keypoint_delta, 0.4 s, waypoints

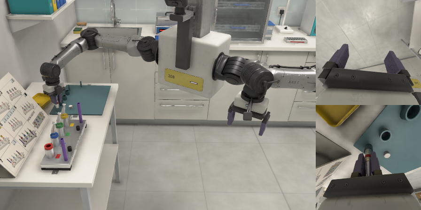R -525 786 1305, 0 100 0, 60 0 80, 16. L 300 548 772, 0 100 0, -84 0 54, 94. Base. Camera 851, 1 53 85, 100 -2 0

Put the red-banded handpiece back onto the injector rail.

R503388481512500513489499490 L500500500 B500500500
